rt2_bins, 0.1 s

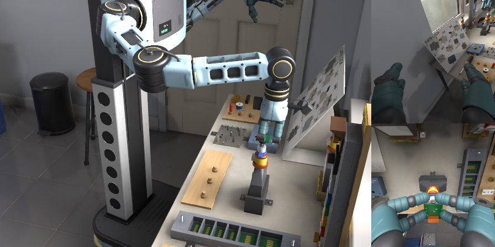R 578 -268 205, -1 -1 -100, 20 -98 0, 6, tips 19 -12 106, 19 10 105, -19 19 109, -19 -19 109. L 286 498 323, 84 -40 -36, -52 -78 -35, 112, tips 19 66 131, 19 -66 131, -19 -66 131, -19 66 131. Base. Camera 854 -1223 834, -42 75 -51, 88 48 0

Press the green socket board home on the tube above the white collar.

0 128 128 126 128 128 128 241 128 128 128 128 128 128 128 128 128 128 128 128 128 128 128 128 128 128 0 128 128 128 128 128 128 128 128 128 128 128 128 128 128 128
